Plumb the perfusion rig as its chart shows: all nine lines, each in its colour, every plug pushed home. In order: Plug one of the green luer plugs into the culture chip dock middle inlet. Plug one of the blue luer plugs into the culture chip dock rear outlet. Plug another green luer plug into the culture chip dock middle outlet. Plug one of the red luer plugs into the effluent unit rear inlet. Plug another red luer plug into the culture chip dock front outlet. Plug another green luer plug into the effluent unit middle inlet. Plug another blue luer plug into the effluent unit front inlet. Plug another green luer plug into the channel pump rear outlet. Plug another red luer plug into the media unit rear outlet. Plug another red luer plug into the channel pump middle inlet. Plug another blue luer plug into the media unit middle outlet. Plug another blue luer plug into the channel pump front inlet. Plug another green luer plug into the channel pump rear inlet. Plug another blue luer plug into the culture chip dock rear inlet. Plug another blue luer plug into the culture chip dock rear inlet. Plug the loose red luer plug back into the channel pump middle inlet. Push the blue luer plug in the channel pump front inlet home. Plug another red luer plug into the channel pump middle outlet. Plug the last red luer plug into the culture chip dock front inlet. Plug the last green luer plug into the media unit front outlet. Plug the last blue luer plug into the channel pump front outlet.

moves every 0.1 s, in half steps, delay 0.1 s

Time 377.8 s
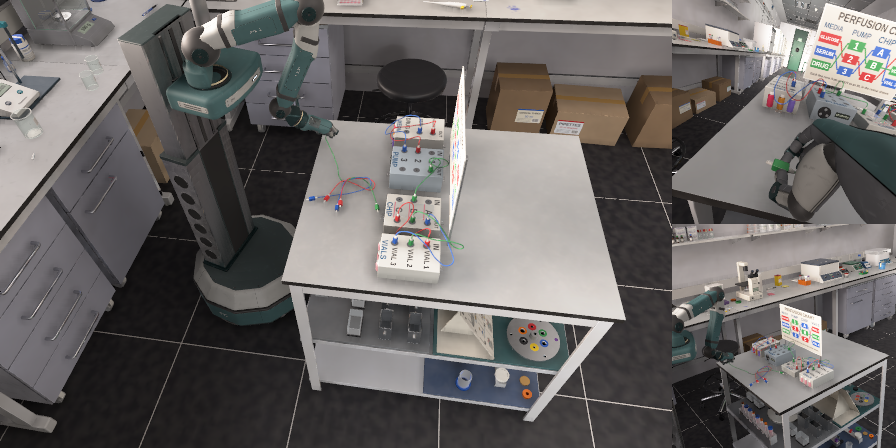C549 R479781604523589541592494463001t517534606i519556608m506545563e472655595

hold
hold
hold
hold
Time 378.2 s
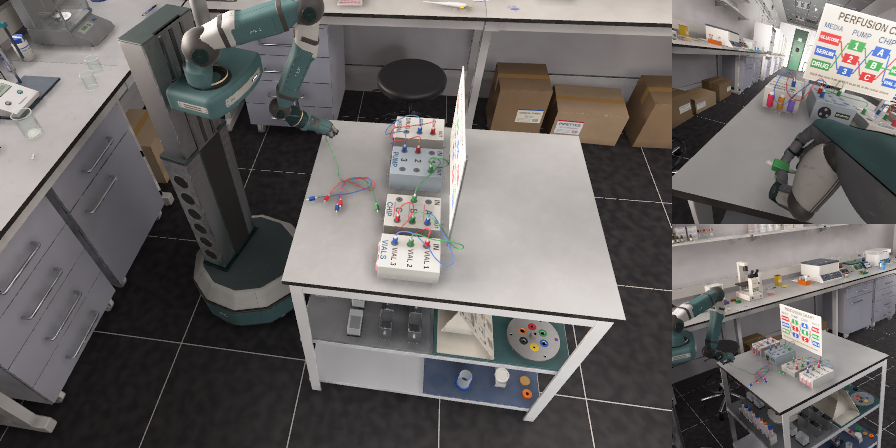C549 R479781604523589541592494463001t517534606i519556608m506545563e472655595

hold
hold
hold
hold
